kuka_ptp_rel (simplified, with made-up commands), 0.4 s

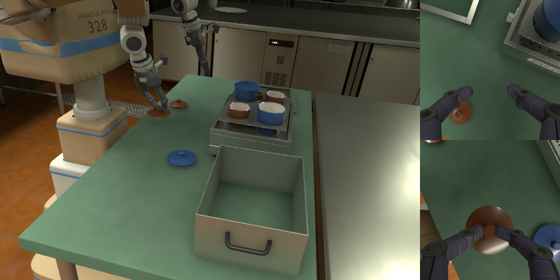R joints 111 6 -120 131 -44 -19 -125, 274 -46 915, 16 31 -94, 89 -46 0, 12, tips 0 -15 145, 0 13 145. L joints 122 10 -116 125 -71 0 -44, 366 175 982, 31 14 -94, 43 -90 0, 43, tips 0 30 146, 0 -30 146. Torso joints 518. Base. Camera 642 -928 1343, -19 85 -50, 97 25 6

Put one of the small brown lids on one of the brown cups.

R: PTP_REL {A1 6.19, A2 4.61, A3 2.69, A4 -12.85, A5 -0.30, A6 16.90, A7 -7.60}
R: GRIP(0.0)
R: SET_thumb({thumb_x 0.0, thumb_y 7.8, thumb_z -4.8})
R: SET_index({index_x 0.0, index_y -9.4, index_z -8.6})
L: PTP_REL {A1 0.90, A2 -7.08, A3 -2.27, A4 7.67, A5 0.02, A6 1.28, A7 28.33}
L: GRIP(44.2)
